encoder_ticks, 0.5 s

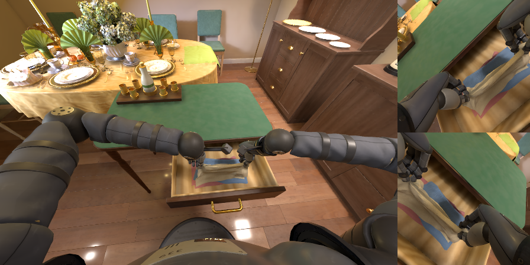R joints 73 71 -95 136 52 -67 65, 374 -229 774, -26 0 -97, 95 15 -26, 0, tips 14 37 124, 23 48 125, 4 49 127, -13 47 122, -28 49 109. L joints 84 15 -102 118 56 -82 99, 377 -41 784, -27 0 -96, -95 17 26, 0, tips 17 -45 125, 21 -58 126, 3 -51 127, -13 -48 122, -28 -49 109. Torso joints 589. Base. Head -6 50. Camera 127 -8 1296, 64 -7 -77, -11 -99 0
2883,2860,965,3595,2639,1287,2782,0,14,37,124,23,48,125,4,49,127,-13,47,122,-28,49,109,2999,2221,893,3394,2686,1119,3173,0,17,-45,125,21,-58,126,3,-51,127,-13,-48,122,-28,-49,109,589,0,0,2048,1979,2616

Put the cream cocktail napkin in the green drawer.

2846,2840,955,3564,2542,1327,2809,0,18,59,116,20,36,119,5,40,122,-13,47,122,-28,49,109,2982,2218,860,3371,2600,1135,3180,0,16,-59,119,20,-50,123,4,-44,124,-13,-48,122,-28,-50,109,589,0,0,2048,1978,2616
